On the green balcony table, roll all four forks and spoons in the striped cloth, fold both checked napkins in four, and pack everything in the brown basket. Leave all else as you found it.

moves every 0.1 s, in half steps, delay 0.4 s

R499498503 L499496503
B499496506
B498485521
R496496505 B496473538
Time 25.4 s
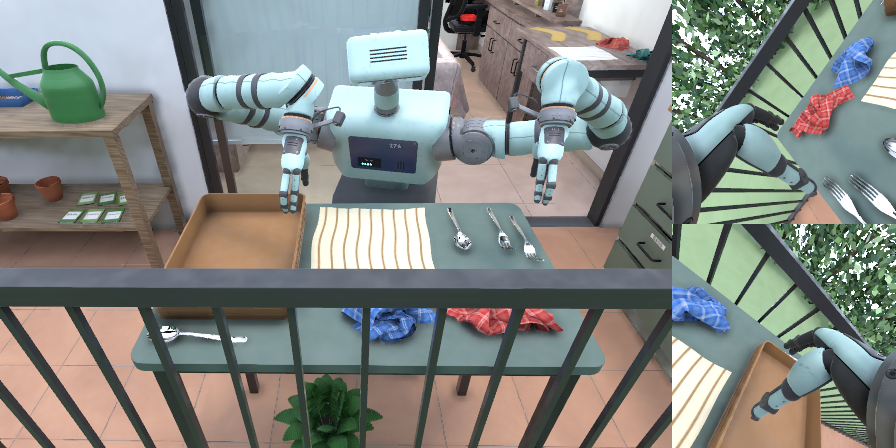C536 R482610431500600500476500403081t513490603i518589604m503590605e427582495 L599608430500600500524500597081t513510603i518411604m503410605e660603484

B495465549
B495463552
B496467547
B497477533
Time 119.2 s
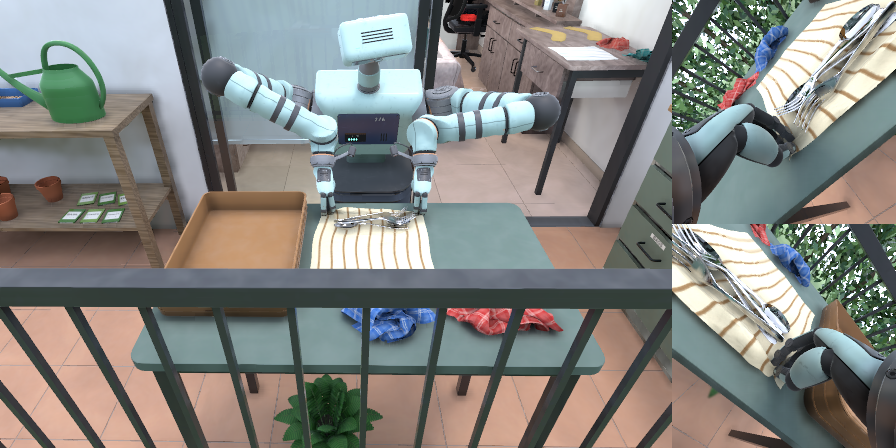C536 R495657484500600500495500400000t514539601i523543603m504547603e430577519 L554656482500600500504500600000t514463602i519452604m504457602e629600508

Li498520491
Ri494486493
Li498520490
L499502503t503475486
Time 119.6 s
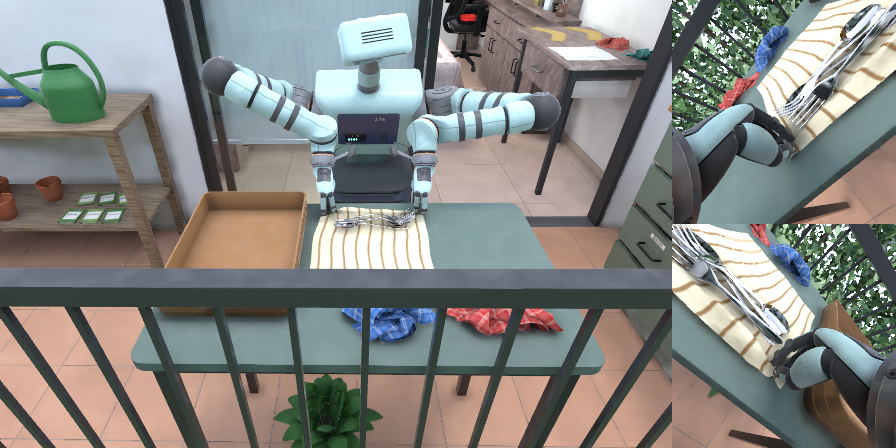C536 R495657484500600500495500400000t513539601i522543603m503546603e430577519 L554656482500600500504500600000t513463602i518452605m504457603e629600508

Rt504521488i496485492 Li497520490
hold
R498496501501500502500 L499498503m499506497
R499490498503500501500 L499492498504500500500
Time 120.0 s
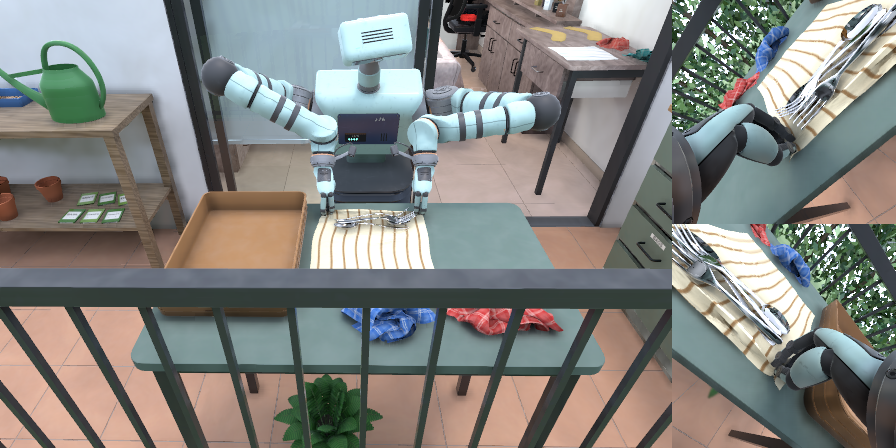C536 R495657484500600500495500400000t512539601i519543604m503546604e430577519 L554656482500600500504500600000t514463602i519453605m505457603e629600508

R500482496504500500500i498484492 L500486496506500499500m500506497
R500478496504500500500t505521488m501492496 L500482496506500499500t503475486i497521490
R500478496504500500500 L500480496504500500500
R499480494505500501500t505522488i499483491 L500480496504500500500
R499482494507500500500 L500480496507500500500
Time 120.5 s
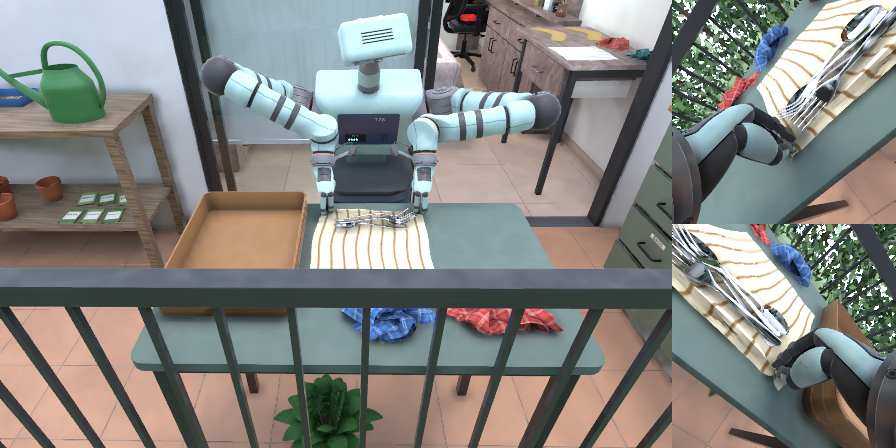C536 R495655484500600502495502400000t512540601i518544604m503546604e430576520 L554655481500600502504498600000t514463603i519452605m503459602e629599508

R499482494506500499500m501491496 L500482496507500500500t503474485i497522489m500505497
R498484497 L501484497
hold
L501496502
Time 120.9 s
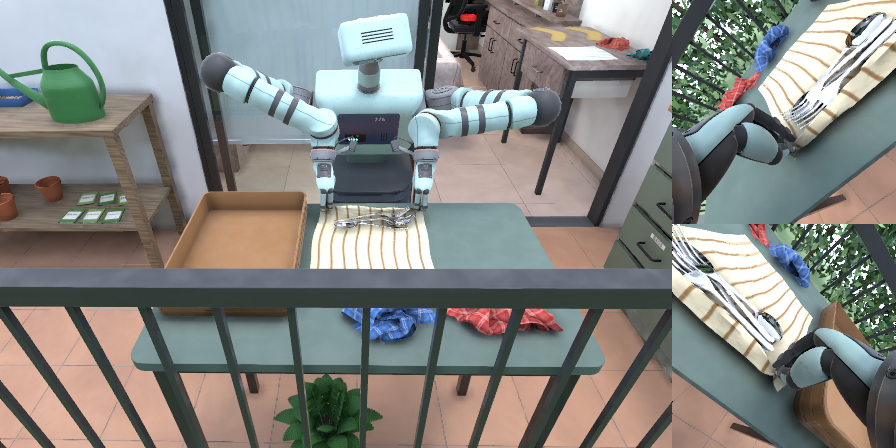C536 R495651482500600507495507400000t511540601i517544604m503547604e430575521 L554651480500600507504493600000t514462603i519453605m504458603e629597508

Ri499482490
hold
hold
hold
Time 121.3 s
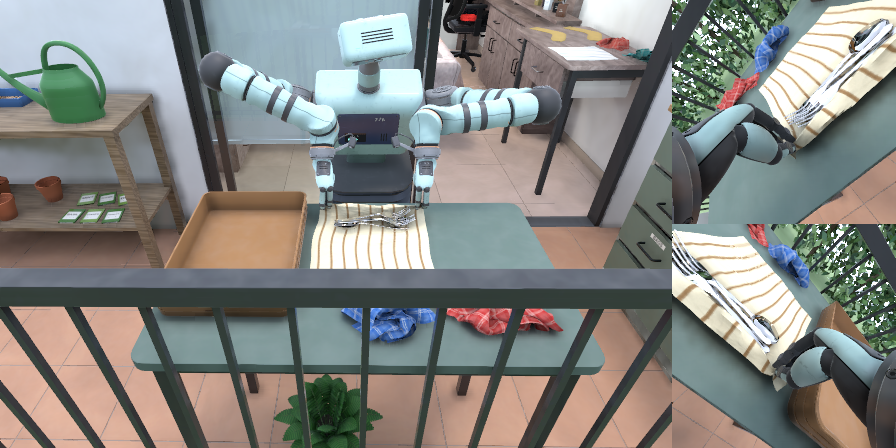C536 R495649481500600508495508400000t511540601i517544604m502547604e429575522 L553650479500600509504491600000t513462603i518452606m503459603e629597509

R500492496505500501500 L501492495506500499500
R497486488510500501500 L502486487511500498500
R495484484512498500500t505522487 L503484485511500498500
R496486486512498500500 L503484485511500498500
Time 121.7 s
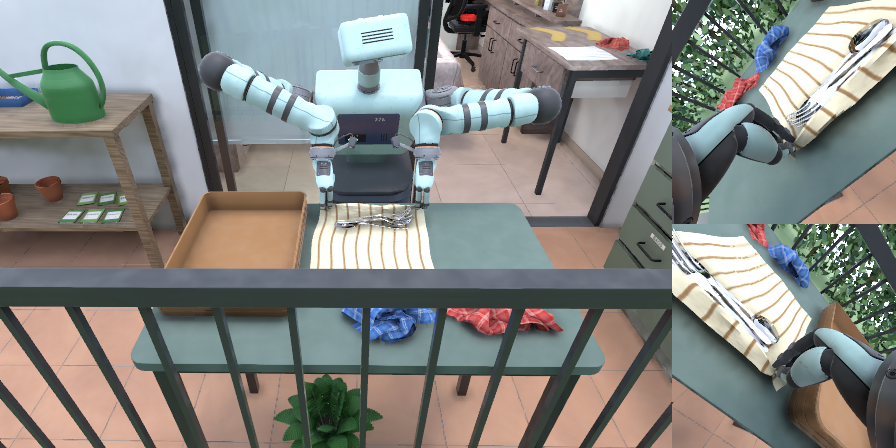C536 R495649481500600508495508400000t511540602i518544604m502547604e429575522 L553650479500600509504491600000t513462603i518452606m503459603e629597509

R498486485512500500500 L500484484511502498500
R497488483512500500500 L500486484511502498500
R497492483511500498500 L502492483511500498500
R497494483511500498500 L502494483512500500500
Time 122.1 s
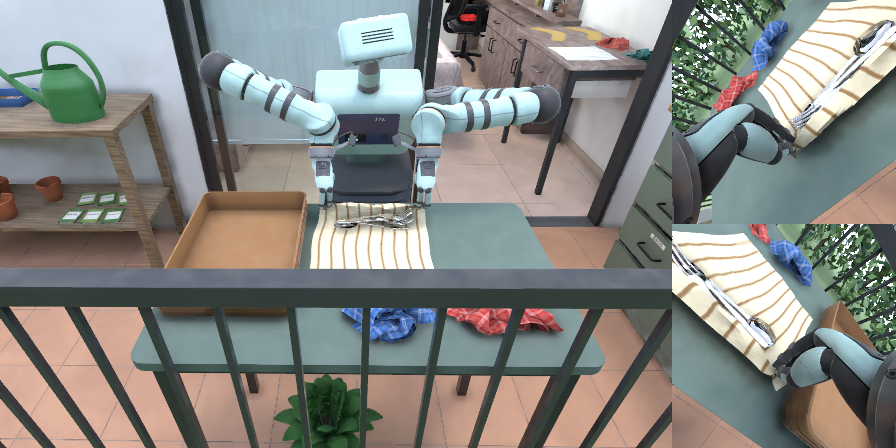C536 R494647479500599516496516401000t511540601i518544604m502547604e429575522 L554647476501599516504484599000t513462603i518452606m503459603e628596508

R496496481513500499500 L501496481512500500500
R496498481514500501500 L501498481513500499500
R498500480514500501500e518506483 L501498478513500499500
R497500479513500499500e521504484 L501498478513500499500
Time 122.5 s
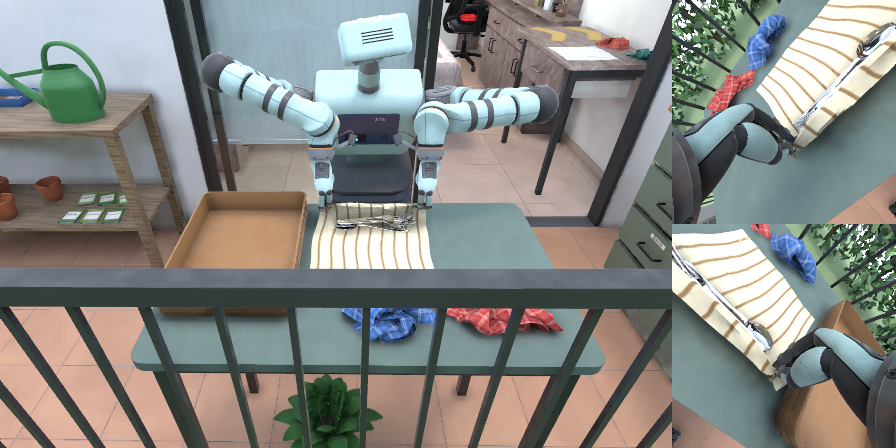C536 R494645474501597525496525403000t511540601i518544604m502547604e431575520 L554645472501597526505474596000t513462603i518452606m503459603e626596507

R497500479513500499500e520508482 L501500478515500498500
R497500479514500501500e518516478 L501500478515500498500
R496502477514500501500e522514478 L500500477512500497500
R497502479513500499500e521512481 L501502478512500497500
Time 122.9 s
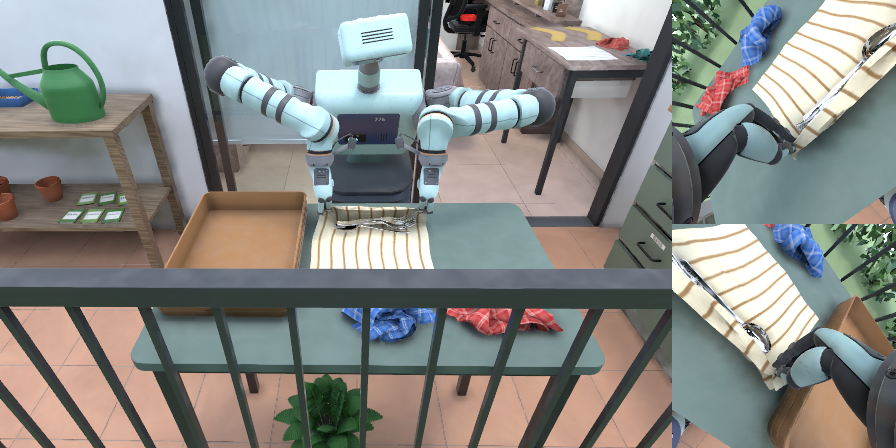C536 R494645470501593536497536407000t511540601i518544604m502547604e434576517 L553645467501593536505464593000t513462603i518452606m503459603e623596504

R497500488509500499500e513512486 L502500487
hold
L502498503500500500500
hold
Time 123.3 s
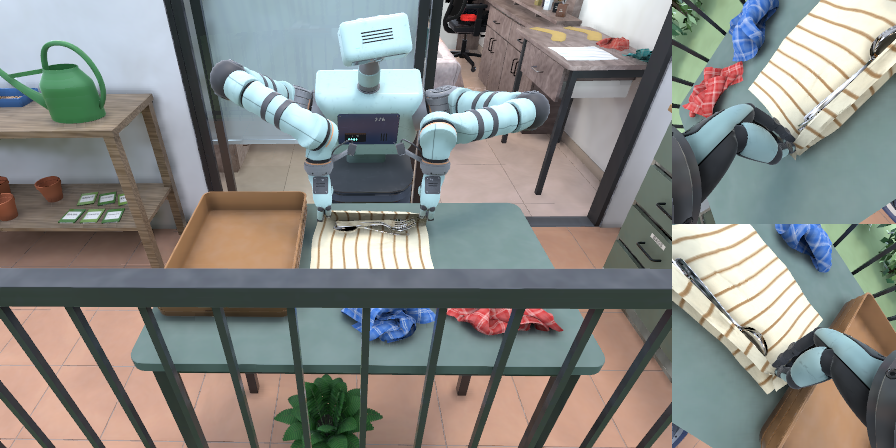C536 R494646465501589546497546411000t511540601i518544604m502547604e438578513 L553646462503589546504454588000t513462603i518452606m503458603e618597501

hold
R496502493503500501500 L502502492502498499500
R495504484 L502504483504498500500
R496506481504502500500 L502506480504500500500
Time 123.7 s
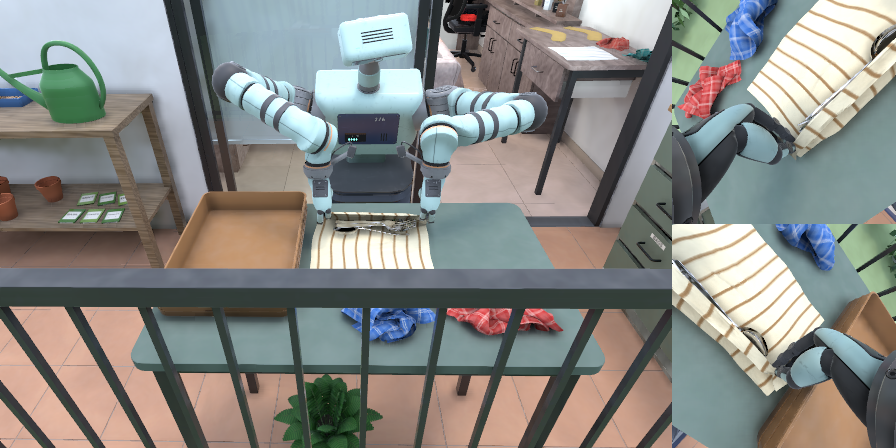C536 R494646465502588547497548412000t511540601i518544604m502547604e438579513 L553646462502588547505453588000t513462603i518452606m503458603e617598501

R495508484505502501500 L502508483504500500500
R497508488505500501500 L502508487506500499500
R497508490504500500500 L503508489506498499500
R495510491 L501508490
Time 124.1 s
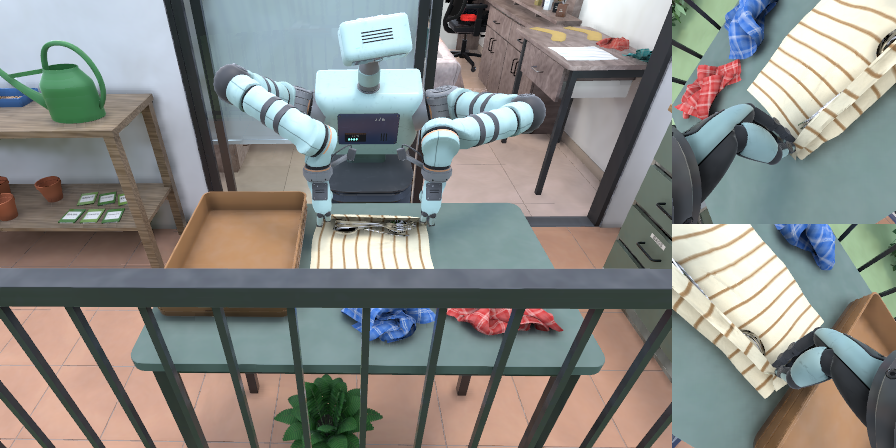C536 R494647461502587550497550413000t511540601i518544604m502547604e440580511 L553647459502587550504450587000t513462603i518452606m503458603e615599500

R496510493 L502510492
R497512495 L503512494
R497514495 L503512494
R497514495 L502514496
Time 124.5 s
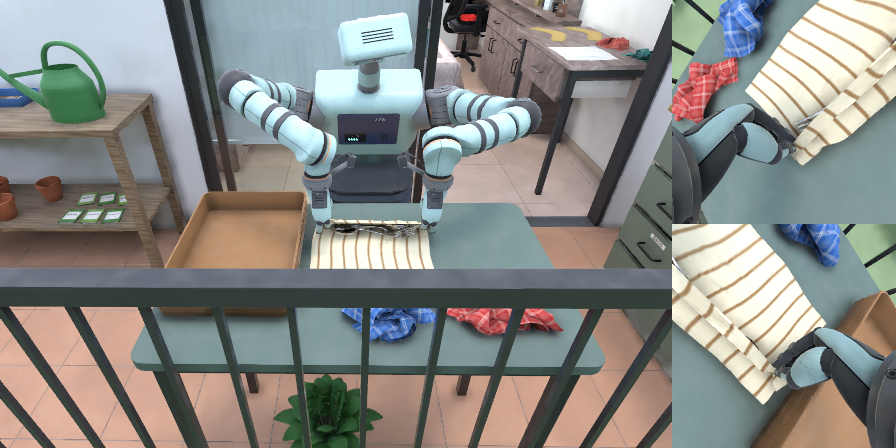C536 R493649459502585553497553415000t511540601i518544604m502547604e442582509 L553649456502585553503447584000t513462603i518452606m503458603e613600498

R496514498 L502514499
L502508499
L503502501
hold
